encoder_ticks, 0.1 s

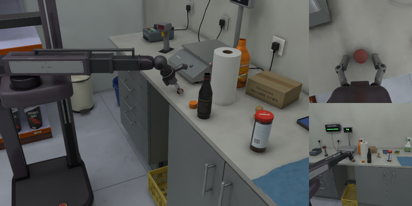R joints -69 89 109 8 -58 166, 307 740 17, 8 54 -84, 99 -16 0, 54. Torso joints 638. Camera 1602 94 781, -80 31 -51, 36 93 0
1261,89,109,2138,1392,3935,54,638

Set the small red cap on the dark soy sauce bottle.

1261,89,110,2137,1392,3935,29,638
